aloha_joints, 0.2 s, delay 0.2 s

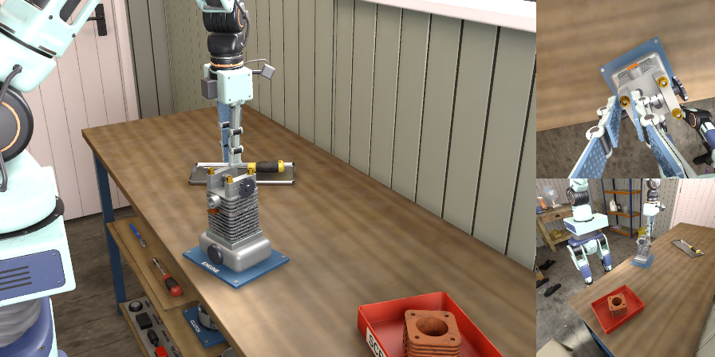R joints -6 37 34 104 -27 48 45, 444 261 227, 0 0 -100, 14 -99 -1, 17. Torso joints 453. Base. Camera 97 -823 680, 33 85 -41, 93 -38 -3
[-0.104, 0.644, 0.596, 1.808, -0.463, 0.835, 0.783, 0.12, 0.453, 0.000, 0.000, 0.000]

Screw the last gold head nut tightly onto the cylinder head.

[0.047, 0.720, 0.814, 1.814, -0.653, 0.896, 0.021, 0.12, 0.453, 0.000, 0.000, 0.000]
